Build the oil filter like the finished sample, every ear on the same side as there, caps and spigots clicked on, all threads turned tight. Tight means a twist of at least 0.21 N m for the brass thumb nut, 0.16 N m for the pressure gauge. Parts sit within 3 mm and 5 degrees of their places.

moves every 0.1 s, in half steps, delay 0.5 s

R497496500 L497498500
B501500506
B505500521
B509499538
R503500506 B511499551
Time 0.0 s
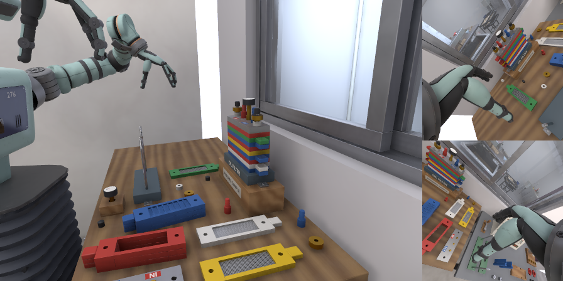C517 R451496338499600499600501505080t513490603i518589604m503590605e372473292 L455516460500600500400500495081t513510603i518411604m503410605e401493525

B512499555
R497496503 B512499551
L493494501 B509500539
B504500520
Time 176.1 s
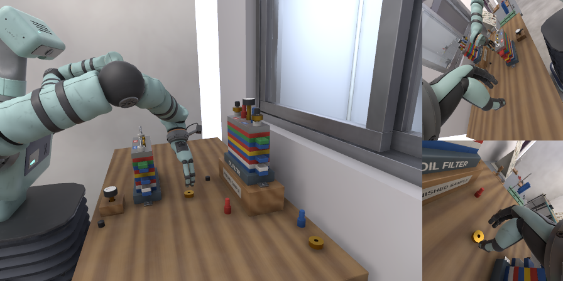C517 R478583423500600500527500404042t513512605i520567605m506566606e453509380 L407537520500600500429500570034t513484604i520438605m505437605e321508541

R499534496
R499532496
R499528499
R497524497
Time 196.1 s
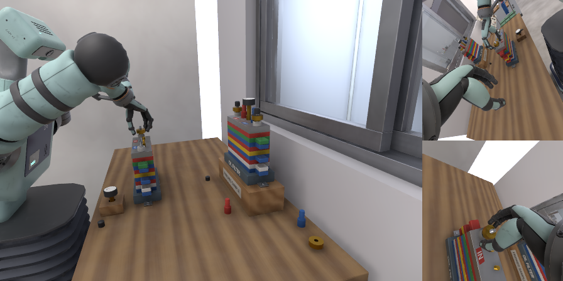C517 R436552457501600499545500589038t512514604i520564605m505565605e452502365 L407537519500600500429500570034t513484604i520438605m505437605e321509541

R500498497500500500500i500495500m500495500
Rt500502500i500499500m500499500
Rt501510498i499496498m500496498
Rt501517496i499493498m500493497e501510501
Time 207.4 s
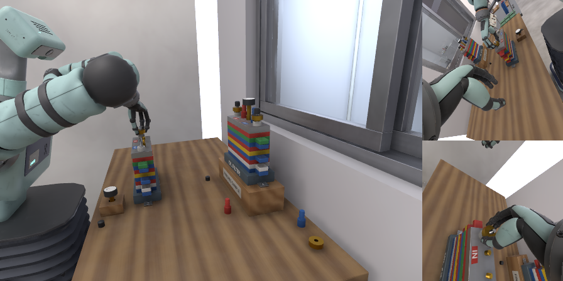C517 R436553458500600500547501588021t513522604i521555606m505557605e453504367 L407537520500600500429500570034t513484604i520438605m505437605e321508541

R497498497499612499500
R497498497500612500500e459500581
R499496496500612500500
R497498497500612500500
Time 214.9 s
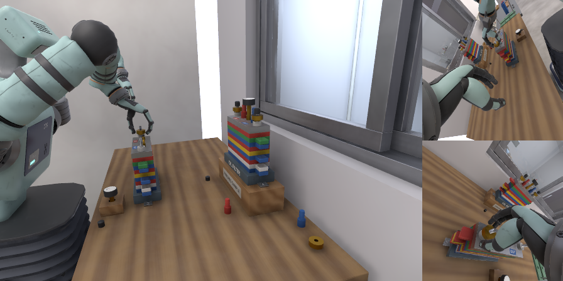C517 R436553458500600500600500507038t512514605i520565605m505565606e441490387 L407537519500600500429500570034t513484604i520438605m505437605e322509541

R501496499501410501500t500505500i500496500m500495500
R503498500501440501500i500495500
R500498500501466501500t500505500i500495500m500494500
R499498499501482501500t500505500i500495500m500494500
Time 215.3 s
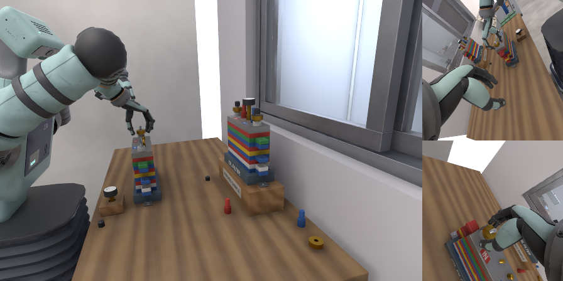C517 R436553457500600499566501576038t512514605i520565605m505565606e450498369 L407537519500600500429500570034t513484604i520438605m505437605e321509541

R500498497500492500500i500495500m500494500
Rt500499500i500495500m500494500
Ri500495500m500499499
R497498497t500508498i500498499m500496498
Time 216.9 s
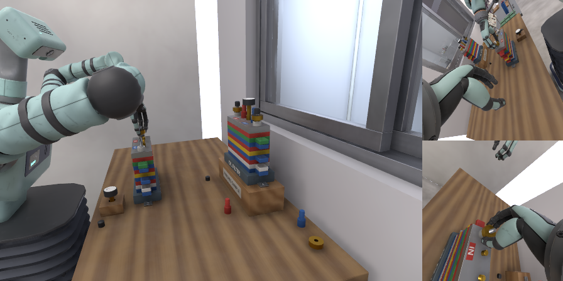C517 R437553458500600500518500598022t512521604i520556605m505555605e455510364 L407537519500600500429500570034t513484604i520438605m505437605e321509541

R499496499500614500500
R499496499500612500500
R499498499500612500500
R499496499499612499500e458496582
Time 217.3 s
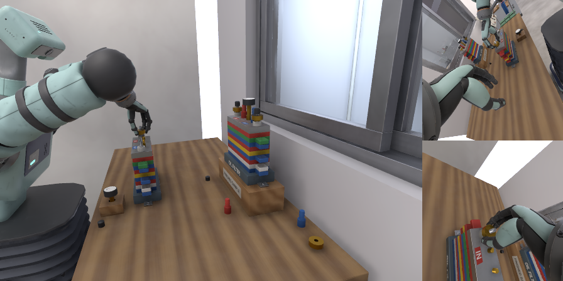C517 R437553457500600500568500573021t512521604i520556605m505556605e450499374 L407537519500600500429500570034t513484604i520438605m505437605e321508541

R499496499499612499500
R499498499501612499500
R497498497501612499500
R499498496500612500500
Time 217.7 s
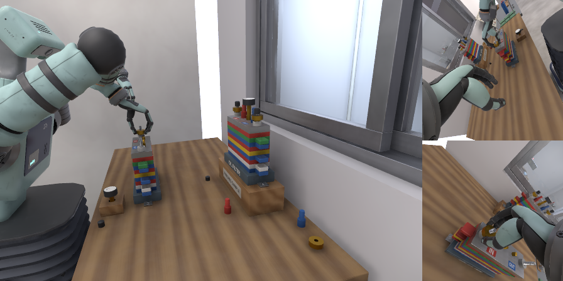C517 R437553458499600500600501497021t512521604i520556605m505555605e440491393 L407537520500600500429500570034t513484604i520438605m505437605e322508541

R499496499500596500500
R499496499500572500500t503518495m500492497e506530514
R500498497500542500500t501508498i499496499m500496498
R500498497500512500500t500499500i500499500m500499500
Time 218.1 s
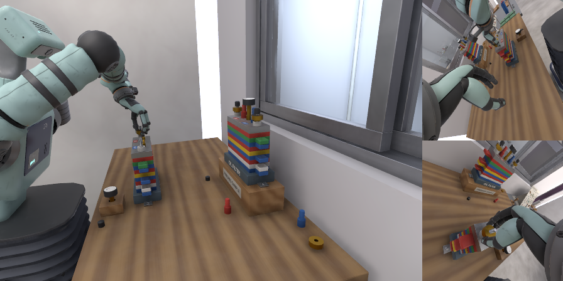C517 R436553458500600501564500423021t512521604i520556605m505555605e433493406 L407537519500600500429500570034t513484604i520438605m505437605e322508541

R497496497500490500500t500499500i500501500m500501500
R497496497501478501500t501498500i500501500m500501500e490486501
R499498499501454501500t500498500i500502500m500502500
R500498497500420500500t500497500i500503500m500503500
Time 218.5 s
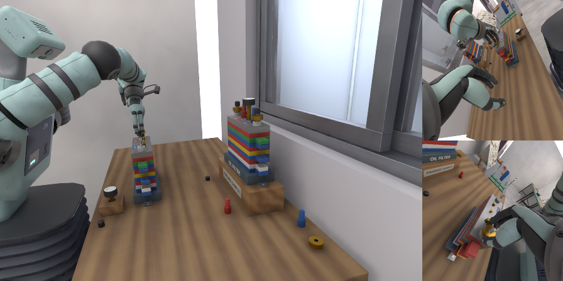C517 R436553458500600500505500400021t512522605i520556605m505556605e433498410 L407537519500600500429500570034t513484604i520438605m505437605e322509541

R499498496500402500500t500494500i500507500m500508500
R497496497500398500500t500495500m501507499
R499496499500396500500t500497500i500503500m501504500
R499496499501396499500m501501500
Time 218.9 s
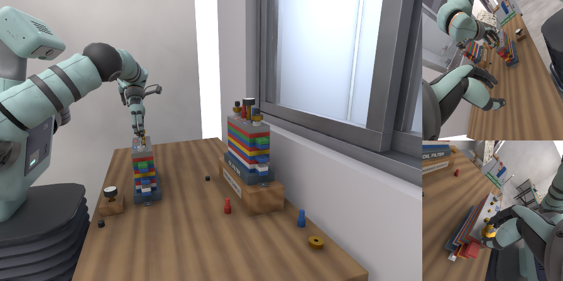C517 R436553458500600500515500401026t512519605i520558605m504558606e432495409 L407537520500600500429500570034t513484604i520438605m505437605e321509541

R497496497501398499500
R499498496500398500500
R499498496500398500500
R499496499500398500500e550532419
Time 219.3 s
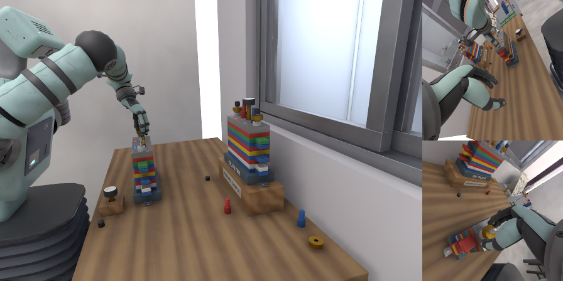C517 R436553458500600500578500437038t512514605i520565606m505565605e433489401 L407537520500600500429500570034t513484604i520438605m505437605e322509541

R499496499500398500500
R500498497500398503500
R500498497500398503500
R500498497501398501500t501501500i500499500m500499500
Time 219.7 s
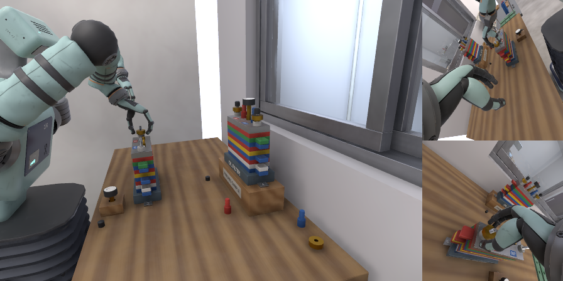C517 R436553458500600500599500511038t512514605i520564606m506565606e441489386 L407537519500600500429500570034t513484604i520438605m505437605e322509541

R501496499501418501500t501506500i500494500m500494500
R501496499501450501500
R500498500501474501500t500505500i500494500m500494500
R499498499501486501500t500505500i500494500m500494500
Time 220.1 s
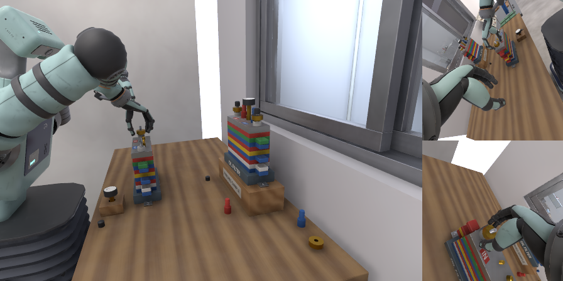C517 R436553457500600499562501578038t512514605i520564606m506565606e450499368 L407537519500600500429500570034t513484604i520438605m505437605e321508541

R499498499500492500500t500502500i500494500m500494500
Rt500499500i500494500m500497500
Rt500506499i499497499m500497499
R499498496t500514496i499495498m499495497
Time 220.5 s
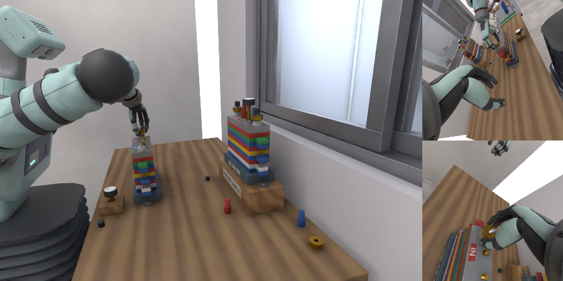C517 R437553457500600500515500599028t513518605i520559606m506560606e453506363 L407537519500600500429500570034t513484604i520438605m505437605e321508541

Rt501521494i498492497m499492496
Rt501520494m499491496e506516503
Ri499490497e511532503
R500496497500502500500i499490497e510532507
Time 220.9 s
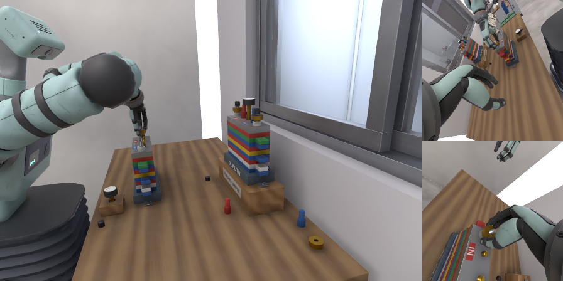C517 R436553458500600500509500600024t513518605i521554606m506556606e454506363 L407537520500600500429500570034t513484604i520438605m505437605e321508541

R500496497500510500500m500490497e503508503
R499496499500522500500e497488503
R499496499500538500500
R500498497500552500500
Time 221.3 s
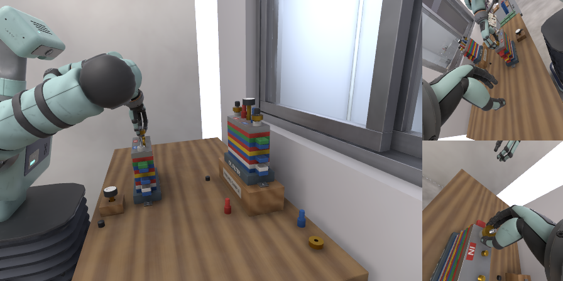C517 R436553458500600500509500600021t514521604i520555605m505556605e455510363 L407537519500600500429500570034t513484604i520438605m505437605e322509541

R499498496500572500500
R499498496500594500500
R500498497500604500500
R499496496500606500500
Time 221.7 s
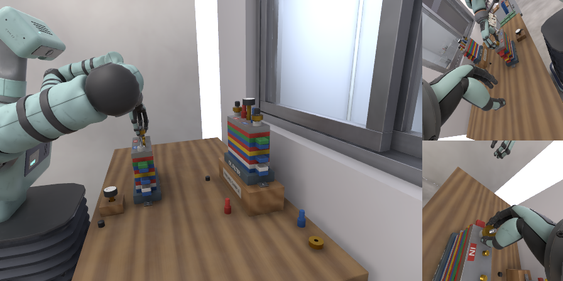C517 R436553458500600500521500598021t513521604i521554605m505556606e454508364 L407537520500600500429500570034t513484604i520438605m505437605e321508541

R499496496500606500500
R499498496500606500500
R499498496500606500500
R499496496500604500500e462500575
